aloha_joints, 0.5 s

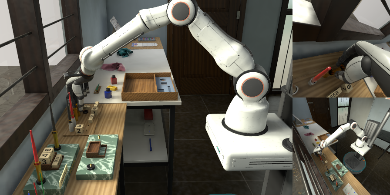R joints 16 40 83 149 -36 -106, 762 -259 59, 0 0 -100, 64 -77 0, 14, tips 21 49 177, 34 85 178, 9 83 178, -15 57 94, -30 56 84. Torso joints 478. Base. Camera 458 903 592, -2 -92 -39, -100 2 -1
[0.276, 0.701, 1.451, 2.595, -0.635, -1.849, 0.10, 0.021, 0.049, 0.177, 0.034, 0.085, 0.178, 0.009, 0.083, 0.178, -0.015, 0.057, 0.094, -0.030, 0.056, 0.084, 0.478, 0.000, 0.000, 0.000]

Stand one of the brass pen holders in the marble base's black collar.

[0.276, 0.700, 1.451, 2.594, -0.634, -1.849, 0.00, 0.022, 0.060, 0.175, 0.033, 0.079, 0.177, 0.009, 0.076, 0.177, -0.015, 0.057, 0.092, -0.030, 0.055, 0.084, 0.478, 0.000, 0.000, 0.000]
